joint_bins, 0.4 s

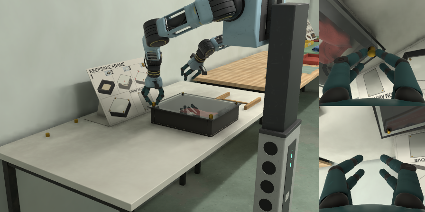R joints 38 58 -74 111 12 -67 -1, 501 -282 981, 60 -22 -77, 34 94 0, 34, tips 18 -25 131, 19 25 131, -19 25 131, -19 -25 131. L joints 68 12 -106 65 75 -53 -74, 514 26 910, 12 -12 -98, 70 71 0, 13, tips 18 14 130, 19 -15 132, -19 -26 131, -19 26 131. Torso joints 894. Base. Camera -553 1505 1446, 55 -78 -30, -82 -57 0

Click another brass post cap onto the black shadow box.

128 128 128 128 128 128 128 78 128 128 128 128 128 128 128 128 128 128 128 128 127 127 128 126 128 129 127 1 128 128 128 128 128 128 128 128 128 128 128 128 128 128 128 128
